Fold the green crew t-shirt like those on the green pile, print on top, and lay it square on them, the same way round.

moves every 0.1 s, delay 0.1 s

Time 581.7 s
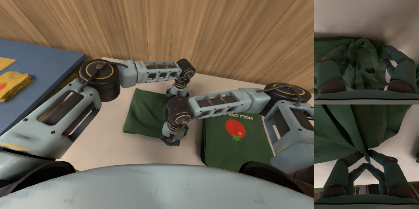C558 R515623282496598483594498465001t519492631i519509632m481504631r481495631e593565297 L528626339500600500597500477085t519551631i519450631m481450631r481550631e461553305 E500558

R493500501 B498494500
R490499501 B498491500
R488499501 B498489500
R486499502 B497487500
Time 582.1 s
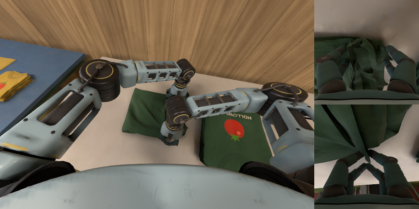C558 R513623282496598483594498465001t519492631i519509632m481504631r481495631e591566298 L528626339500600500597500477085t519551631i519449631m481450631r481550631e462553305 E500558

R484500504 B496486500
R482500503 B496485500
R481500503 B497484500
R480500504 B497484500
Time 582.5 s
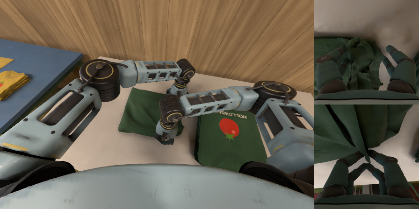C558 R508623284496598483594498465001t519492631i519509632m481504631r481495631e586566300 L528626339500600500597500477085t519551631i519449631m481449631r481550631e461553305 E500558

R481500504 B497485500
R482499504 B496486500
R483499502 B497487500
R485499502 B497489500
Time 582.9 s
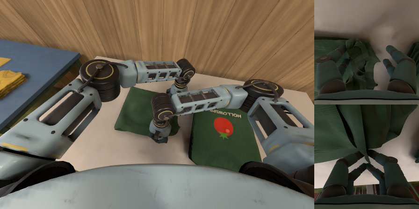C558 R502623285496598483594498465001t519492631i519509632m481504631r481495631e579567302 L528626339500600500597500477085t519551631i519449631m481449631r481550631e461553305 E500558

R488500502 B498491500
R491500502 B498494500
R494500501 B499496500
Lm500501500
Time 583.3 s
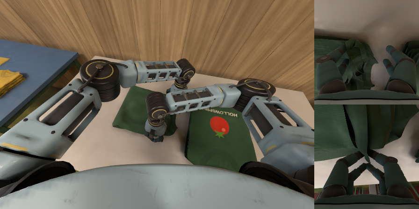C558 R497623286496598483594498465001t519492631i519509632m481504631r481495631e575567303 L528626339500600500597500477085t519551631i519449631m481449631r481550631e461553305 E500558

R498499499
hold
hold
hold
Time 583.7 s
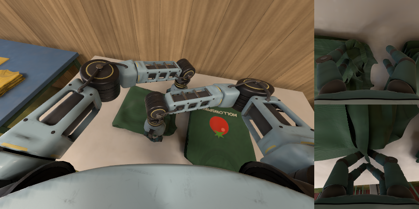C558 R497623286496598483594498465001t519492631i519509632m481504631r481495631e575567303 L528626339500600500597500477085t519551631i519449631m481449631r481550631e461553305 E500558

hold
Lm500501500
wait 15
Lm500502501
hold
R499502499t500524484i500462471m500466472r500535472
R499504499t500503496i500487491m500492492r500509492
R500505499t500478500i500519499m500524500r500477500 Lm500501500
Rt500471500i500530499m500533500r500467500
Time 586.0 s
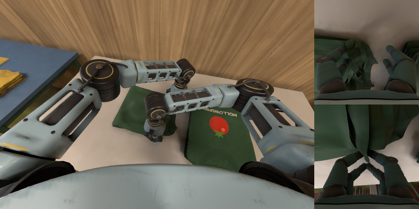C558 R497624286496598483594498465002t519490630i519508631m481505630r481494630e575568303 L528626339500600500597500477085t519551631i519449631m481450632r481550631e461553305 E500558

Rt500470500i500534500
Rt500485500i500520500m500519500r500481500
R500495500t500496500i500508500
R501486501
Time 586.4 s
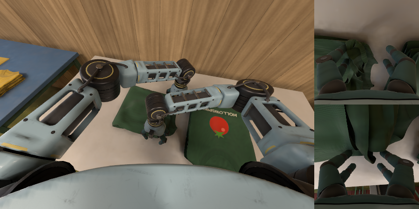C558 R497624286496598483594498465061t519461631i519538631m481536631r481464631e575568303 L528626339500600500597500477085t519551631i519449631m481450632r481550631e461553305 E500558

R503481504501500500500 Lm500501499
R505480507503500499500i500499500
R508484511506499498500 Lm500500499
R511488515509499498500
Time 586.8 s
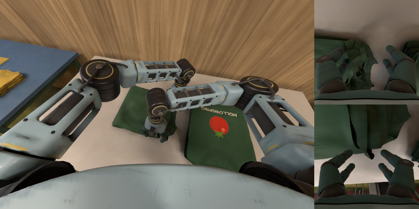C558 R498619288496599485594498465061t519461631i519539631m481537631r481462631e576566304 L528626339500600500597500477085t519551631i519449631m481450631r481550631e461553305 E500558

R513491518511499497500
R514493519512499497500
R511495516509499497500 Lm500501501
R506497509
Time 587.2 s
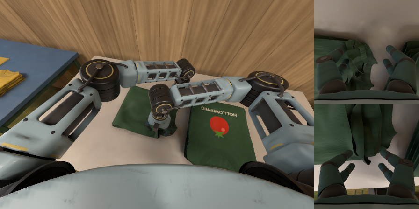C558 R503616294499600497594500466060t519461631i519538631m481538631r481462631e578561304 L528626339500600500597500477085t519551631i519449631m481449630r481550631e461553305 E500558

hold
R500499500501500500500
hold
hold
R499500499 L499499499
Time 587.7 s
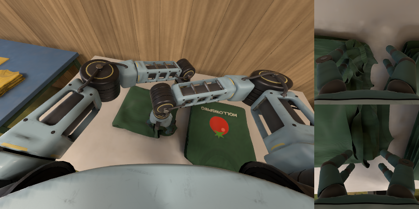C558 R504615296500600500594500467060t519461631i519538631m481538631r481462631e579560304 L528626339500600500597500477085t519551631i519449631m481450631r481550631e461553305 E500558

R497500500500499500500 L496499500 B499499499
R493500500 L492499501500499500500 B499496496
R489500501500498500500 L487500503 B498494493
R486500502500498500500 L483500504500498500500 B497491491
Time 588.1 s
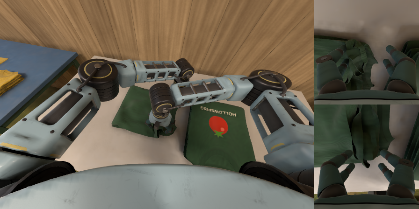C558 R503615297500600500595500467060t519461631i519538631m481538631r481462631e579560304 L527626340500600500597500477085t519551631i519449631m481450631r481550631e460553306 E500558

R482500504500497500500 L478500506500497500500 B496490489
R478499504 L473499506500497500500 B495488488
R475499505501497500500 L469499507500497500500 B494487486
R472499505501496500500 L466499508500496500500 B494485485
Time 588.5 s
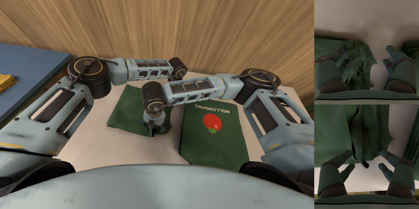C558 R496616298500600500595499470060t519461631i519538631m481538631r481462631e572560306 L519626342500600500598500480085t519551631i519449631m481449631r481550631e453552307 E500558

R472500505501496500500 L466499507500496500500 B494485484
R472500505500496501500 L466500507500496500500 B494485484
R472500504500496501500 L466500507500496500500 B494485484
R472499503500496501500 L466500506 B495485485
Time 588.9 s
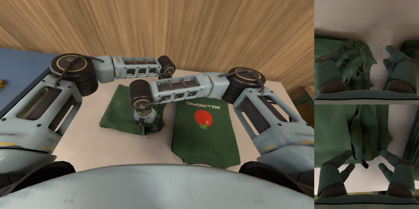C558 R487616300501600500597499475060t519461631i519538631m481538631r481462631e562560308 L508626345501600500599499485085t519551631i519449631m481449631r481550631e443551309 E500558

R474499503 L469499506500497501500 B495487486
R477499503501497500500 L472500505500497501500 B496489488
R481500502 L476499504500497500500 B496491490
R484500501501498500500 L480500502 B497492492
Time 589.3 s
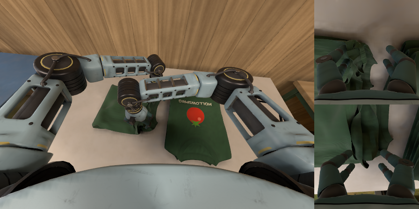C558 R478615301500600500598499478060t519461631i519538631m481538631r481462631e554560308 L497626347500600500599500488085t519551631i519449631m481450631r481550631e434550309 E500558

R489500501 L486499501500498500500 B498495495
R494499500500499501500 Lm500499500 B499497497
L497500500
hold
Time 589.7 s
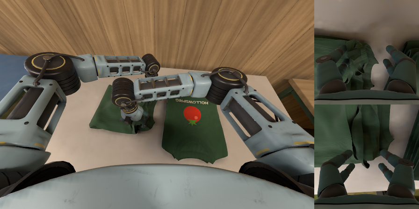C558 R475616302500600500598500480060t519461631i519538631m481538631r481462631e551560307 L493626348500600500600500490085t519551631i519449631m481450631r481550631e431549308 E500558

hold
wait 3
R494500502t500495500i500505500m500506500r500495500 L492498499500498501500t500493500i500508500m500507500r500493500
R487500505 L483498499500496503500t500488500i500513500m500511500r500488500
R481500507 L476497498500494504500t500488500i500513500m500511500r500488500
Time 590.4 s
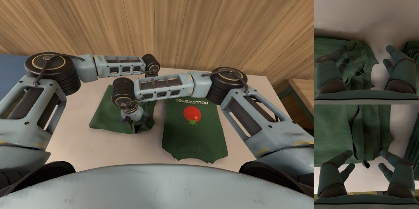C558 R475616302500600500598500480062t519461631i519539631m481538631r481461631e551560307 L493626348500600500600500491083t519549631i519450631m481450631r481549631e431549308 E500558

R478500508m500502500 L473497498500493504500t500489500i500511500m500511500r500489500
R479500508 L474497498500494504500t500495500i500505500m500504500r500495500
R479500509 L474497499500494504500t500496500i500504500m500505500r500495500
R480500508 L474497499500494504500t500496500i500506500m500506500r500494500
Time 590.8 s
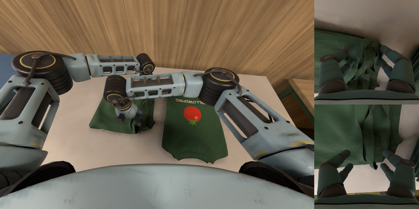C558 R468616305500600500598500480070t519457631i519543631m481543631r481458631e544559306 L484625348496600500600504498056t519536631i519464631m481462631r481537631e426548307 E500558

R480500508 L475497498500493504500t500487498i500519497m500519497r500481497
R481501508 L479497498500493504500t500480495i500530492m500529492r500470492
R482503507 L485498497500493505500t500485496i500522494m500521494r500478494
R489509505 L494498496499493505500t500491499i500511498m500511498r500489498
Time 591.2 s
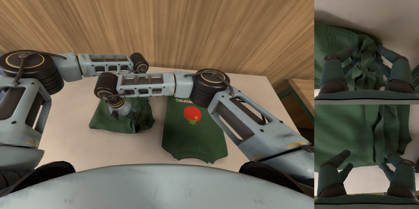C558 R461616308500600499598500480070t519457631i519543631m481543631r481458631e537559304 L476624347491600500599509506029t519524629i519479629m481478629r481522629e421546306 E500558

R495515502 L502499495499493506500i500500502m500500502r500500502
R500520500 L507499495499493506500t500500502i500496503m500496503r500503503
R502521499 L509499495499493506500t500500502i500497503r500503503
R502515498 L507499496i500497502m500497502r500503502
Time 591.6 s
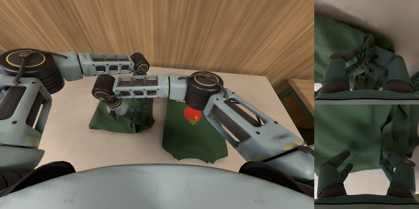C558 R458620310500600500598500480070t519457631i519543631m481543631r481458631e534560302 L475624346486599498598515514012t519516629i519488628m481486628r481513628e423546306 E500558

Lt500500501m500498501r500503501
Lm500498501
Li500499501
Lr500501501
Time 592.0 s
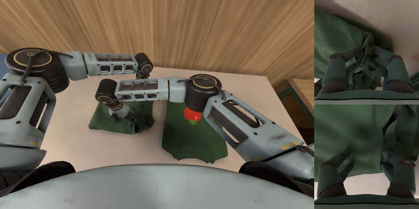C558 R458624309500600500598500480070t519457631i519543631m481543631r481458631e534562302 L476624346482598497597518518016t519517630i519485630m481483630r481516630e425546307 E500558

Li500499501m500499501
Lr500501501
L501499499i500499500
R502499499 L502499499
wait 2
R502500499 Lm500499500
hold
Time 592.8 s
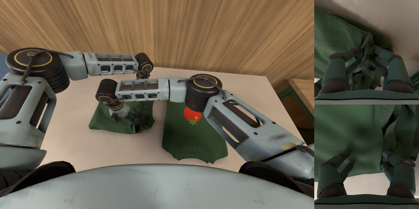C558 R458624309500600500598500480070t519457631i519543631m481543631r481458631e534562302 L476624346482598497597518517018t519517630i519483631m481481631r481517631e426546307 E500558

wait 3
L501500499
L501502499
L501503499
L500504499
L500503499
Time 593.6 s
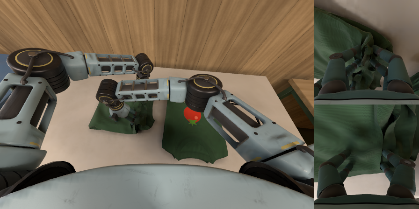C558 R459624309500600500598500480070t519457631i519543631m481543631r481458631e535562302 L476625346482598497597518517018t519517630i519483631m481481631r481517631e426546307 E500558

L500503499
L500503499
L500504500
hold
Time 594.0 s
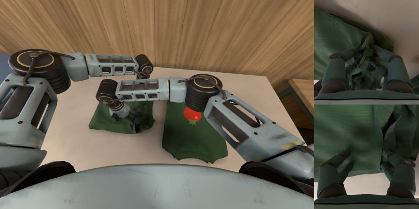C558 R459624309500600500598500480070t519457631i519543631m481543631r481458631e534562302 L476626346482598497597518517018t519517630i519483631m481481631r481517631e426547307 E500558

L501502499
hold
hold
hold
hold
